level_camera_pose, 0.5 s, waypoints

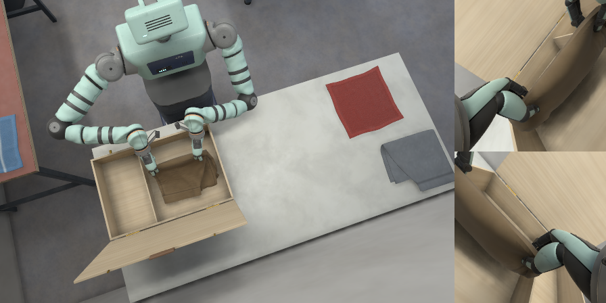R -304 1314 199, 3 99 -11, 31 -11 -95, 3, tips 14 36 103, 18 51 106, 2 51 105. L -119 1314 260, 1 99 -11, -14 11 98, 1, tips 15 -36 103, 18 -51 105, 1 -49 105. Base. Camera 2243, 1 98 20, 100 -1 0
R424829300503599489531489405003t500500500i500500500m500500500 L470828315501599489486511598001t500500500i500500500m500500500 B500500500

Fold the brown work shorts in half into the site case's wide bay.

R422841306502600493531493405000t505533479i499472485m502486493 L468841321501600494478506597000t504468479i497528485m502512494
